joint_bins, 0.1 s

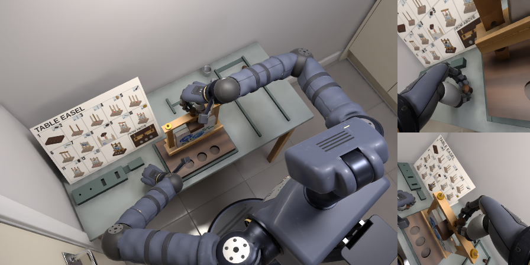R joints 72 25 -68 115 48 -92 60, 504 -13 338, -1 0 -100, 95 31 -1, 17, tips 15 29 124, 24 62 125, 6 61 125, -10 43 56, -22 42 51. L joints 67 40 -119 102 15 -62 113, 489 195 28, 1 0 -100, -98 -21 0, 17, tips 16 -31 124, 24 -63 125, 7 -63 125, -10 -42 56, -22 -42 52. Torso joints 764. Base. Camera 105 339 1405, 28 -27 -92, -67 -74 1

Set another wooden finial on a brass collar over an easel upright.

128 128 128 128 128 128 128 47 128 126 128 128 130 128 128 130 128 128 128 128 128 128 128 128 128 128 128 128 128 128 6 128 128 128 128 128 128 128 128 128 128 128 128 128 128 128 128 128 128 128
